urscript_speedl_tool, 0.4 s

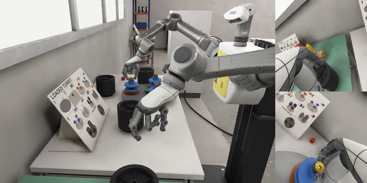R -43 415 1266, 0 100 1, -99 0 -11, 33, tips 14 26 134, 25 76 136, 7 75 135, -11 43 71. L 36 333 507, 0 100 0, 88 0 48, 71, tips 12 -8 134, 26 -94 135, 7 -94 136, -11 -44 71. Base. Camera 568, 0 38 93, 100 0 0

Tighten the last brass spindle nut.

speedl(in_tool([0.000, 0.001, -0.001, 0.00, 0.01, 0.17]), a=5) # right
rq_move(202) # right
set_thumb([0.003, 0.014, 0.000]) # right
set_index([0.000, -0.017, 0.000]) # right
set_middle([0.000, -0.012, 0.000]) # right
set_ring([0.000, 0.000, 0.000]) # right
speedl(in_tool([0.000, 0.000, 0.000, 0.00, 0.00, 0.00]), a=5) # left
rq_move(81) # left
set_thumb([0.000, 0.000, 0.000]) # left
set_index([0.000, 0.000, 0.000]) # left
set_middle([0.000, 0.000, 0.000]) # left
set_ring([0.000, 0.000, 0.000]) # left
set_base([0.000, 0.000, 0.000])
